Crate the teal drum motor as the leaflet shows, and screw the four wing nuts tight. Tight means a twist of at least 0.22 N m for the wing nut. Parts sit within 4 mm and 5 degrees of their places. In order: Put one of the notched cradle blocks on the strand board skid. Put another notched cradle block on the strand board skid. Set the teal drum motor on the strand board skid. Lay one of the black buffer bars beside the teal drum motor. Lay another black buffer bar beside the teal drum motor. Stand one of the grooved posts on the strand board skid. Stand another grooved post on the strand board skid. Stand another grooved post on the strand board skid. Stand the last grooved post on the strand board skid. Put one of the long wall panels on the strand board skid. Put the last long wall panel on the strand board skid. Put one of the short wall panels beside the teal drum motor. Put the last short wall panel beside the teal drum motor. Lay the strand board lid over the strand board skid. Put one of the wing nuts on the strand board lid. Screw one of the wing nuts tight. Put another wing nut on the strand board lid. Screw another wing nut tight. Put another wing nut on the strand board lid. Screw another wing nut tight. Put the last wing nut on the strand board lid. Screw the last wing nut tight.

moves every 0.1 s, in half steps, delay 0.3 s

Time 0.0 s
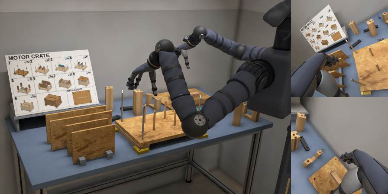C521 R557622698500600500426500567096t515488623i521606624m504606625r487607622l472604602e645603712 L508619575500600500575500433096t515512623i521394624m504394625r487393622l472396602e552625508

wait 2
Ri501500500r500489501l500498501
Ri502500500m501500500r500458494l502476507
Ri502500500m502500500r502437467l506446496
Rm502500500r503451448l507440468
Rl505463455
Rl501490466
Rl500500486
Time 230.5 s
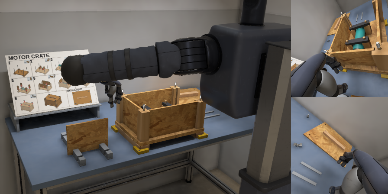C521 R617639685500600500452500588062t515508624i524585625m506585625r490540566l479539559e680595602 L474639584502600502468502405034t515478624i523429626m506429625r490460566l478461560e455573484

L466508475499468502500
L466508475497468501500
L466508475497468501500
L465508477499466502500
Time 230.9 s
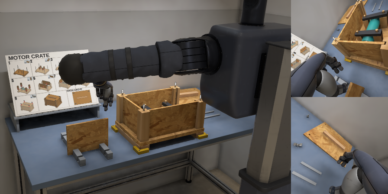C521 R617640684500600500452500588062t515508624i524585625m506585625r490540566l479539559e680595602 L466640579502600501492501400034t515478624i523429626m506429625r490460566l478461560e456572477

L465508477500466500500
L466508475498468499500
L466508475497468501500
L467508477499468502500
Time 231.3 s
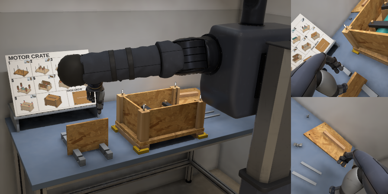C521 R617640685500600500452500588062t515508624i524585625m506585625r490540566l479539559e680595602 L459642574501600501517500401034t515478624i523429626m506429625r490460566l478461560e456571472

L469508478499470502500
L474506482500474500500
L486504490500484500500
hold
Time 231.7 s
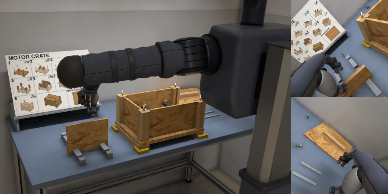C521 R617640684500600500452500588062t515508624i524585625m506585625r490540566l479539559e680595602 L451644568500600500540500409034t515478624i523429626m506429625r490460566l478461560e457571469

L500500500
hold
L500502500
L503518499
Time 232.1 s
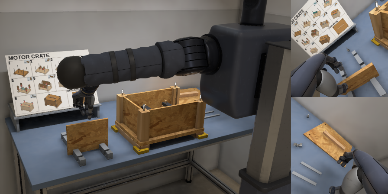C521 R617640685500600500452500588062t515508624i524585625m506585625r490540566l479539559e680595602 L449645566500600500549500413034t515478624i523429626m506429625r490460566l478461560e457571468

L503536499
L503542499
L501542498
L501540498
L500534500
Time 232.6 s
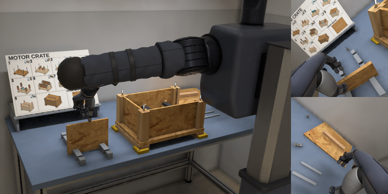C521 R617640684500600500452500588062t515508624i524585625m506585625r490540566l479539559e680595602 L449650566500600500549500413034t515478624i523429626m506429625r490460566l478461560e457573470

L502520501
hold
hold
hold
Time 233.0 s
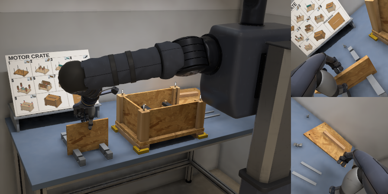C521 R617640684500600500452500588062t515508624i524585625m506585625r490540566l479539559e680595602 L449658566500600500549500413034t515478624i523429626m506429625r490460566l478461560e457576471

Lt500491501i499504501m498504501
Lt500492501
Lt500491500i499504500m498504501
Lt501489499i500504500m499504501
Li500504500m499504501
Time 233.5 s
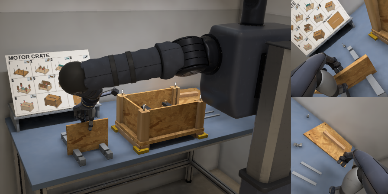C521 R617640684500600500452500588062t515508624i524585625m506585625r490540566l479539559e680595602 L449658566500600500549500413029t515474625i523430627m505431626r490460566l478461560e457576471

Li500504500m500505500
Li499504500m500506499
Li499504500m500506499
Li500505500m500506499
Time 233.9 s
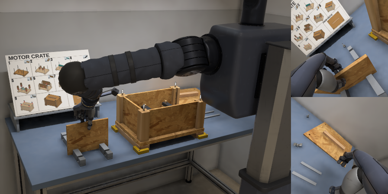C521 R617640684500600500452500588062t515508624i524585625m506585625r490540566l479539559e680595602 L449658566500600500549500413012t516462625i522435627m503436627r490460566l478461560e457576471

Lt500498500i500506499m501507499
Lt500495499i500506499m501507498
Lt499492498i499507498
L500496500t499490497i499507498
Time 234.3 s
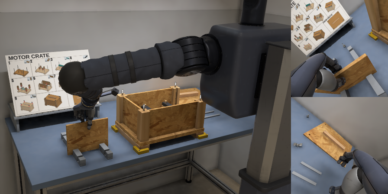C521 R617640684500600500452500588062t515508624i524585625m506585625r490540566l479539559e680595602 L449658566500600500549500413007t516463625i522441627m503441627r490460566l478461560e457576471

L500476500
L500452500t498489497
L500438500
L500436500
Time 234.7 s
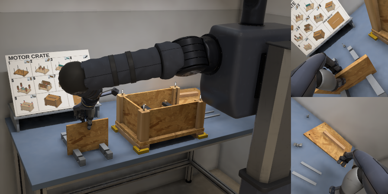C521 R617640685500600500452500588062t515508624i524585625m506585625r490540566l479539559e680595602 L449657566500600500549500413005t515463625i521443626m504443627r490460566l478461560e457575471

L500434500
L502436501e499474489
L500436500
L500434500
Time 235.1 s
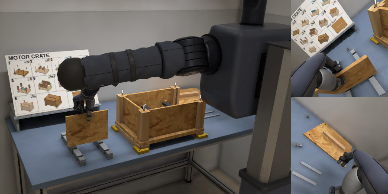C521 R617640684500600500452500588062t515508624i524585625m506585625r490540566l479539559e680595602 L449644566500600500549500413005t515463625i521443626m504443627r490460566l478461560e457571467

L500434500
L503434503
L508432507498504499500
L517430512498508499500
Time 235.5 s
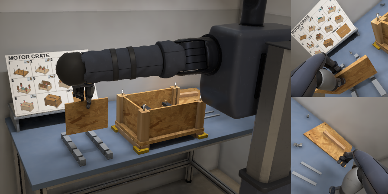C521 R617640685500600500452500588062t515508624i524585625m506585625r490540566l479539559e680595602 L449630566500600500549500413005t514463625i521443626m504443627r490460566l478461560e458566465

L542436526500516500500
L567448542500526500500
L585468556501534498500
L598484564501538496500
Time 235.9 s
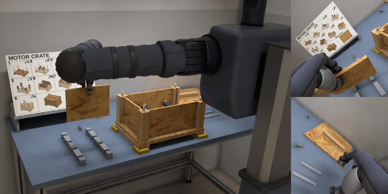C521 R617640684500600500452500588062t515508624i524585625m506585625r490540566l479539559e680595602 L452616568500600499545499411005t514463625i521443626m504443627r490460566l478461560e457565467

L601492567503540497500e491504575
L603494565503542499500e494500580
L604494564503542499500
L604492564503540499500
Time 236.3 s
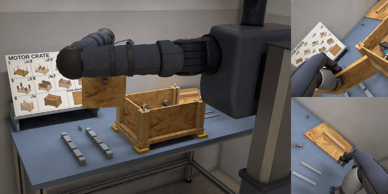C521 R617640685500600500453500588062t515508624i524585625m506585625r490540566l479539559e680595602 L471610580502600500521500402005t514463625i521443626m504443627r490460566l478461560e455566481

L603492565503540497500
L601492565503540497500
L601492565503540499500
L603492565504542499500e531502597
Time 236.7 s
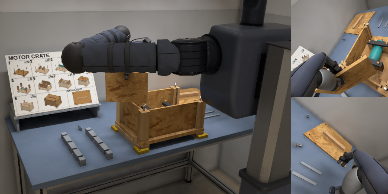C521 R617640684500600500452500588062t515508624i524585625m506585625r490540566l479539559e680595602 L494608595502600501489501401005t514463625i521443626m504443627r490460566l478461560e456567500

L604492564505542497500e537498595
L604492564505540497500
L601492565504540499500
L601492565504540499500
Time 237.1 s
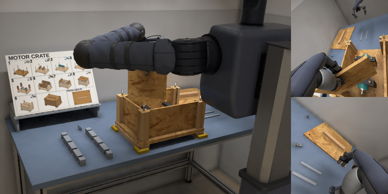C521 R617640685500600500453500588062t515508624i524585625m506585625r490540566l479539559e680595602 L517607609504600502459503409005t514463625i521443626m504443627r490460566l478461560e462568522

L604492564504540499500
L604494564504540499500
L602494563504540499500e594500583
L593500558504538499500e595500571
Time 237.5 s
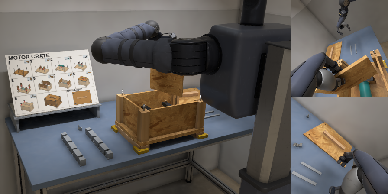C521 R617640685500600500453500588062t515508624i524585625m506585625r490540566l479539559e680595602 L539606623505600503433505426005t514463625i521443626m504443627r490460566l478461560e477570543

L563518540504526499500e570510545
L530538518503512499500e535522517
L505530504
hold
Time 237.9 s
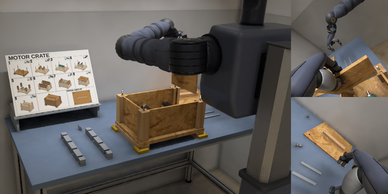C521 R617640685500600500452500588062t515508624i524585625m506585625r490540566l479539559e680595602 L560606637507600503415507448005t514463625i521443626m504443627r490460566l478461560e496571558

hold
hold
hold
hold
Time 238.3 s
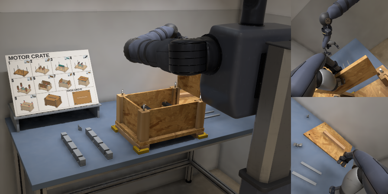C521 R617640684500600500452500588062t515508624i524585625m506585625r490540566l479539559e680595602 L562611638507600503413508451005t514463625i521443626m504443627r490460566l478461560e497573559

L496498499497498497500
L492500498493496496500
L493504496493496496500
L497508497494496498500
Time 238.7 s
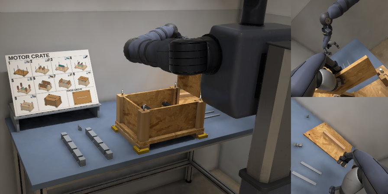C521 R617640685500600500452500588062t515508624i524585625m506585625r490540566l479539559e680595602 L562611638507600503414508450005t514463625i521443626m504443627r490460566l478461560e497573559

L497510501
L497510503
L497508501
L497508501504500501500
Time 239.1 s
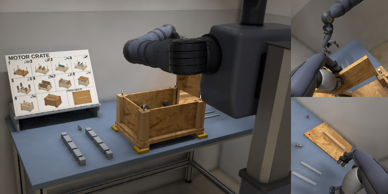C521 R617640685500600500452500588062t515508624i524585625m506585625r490540566l479539559e680595602 L561612637510600499415508447005t514463625i521443626m504443627r490460566l478461560e497574559

L501508496506500502500
L504506493506500502500
L504502495504500501500
hold
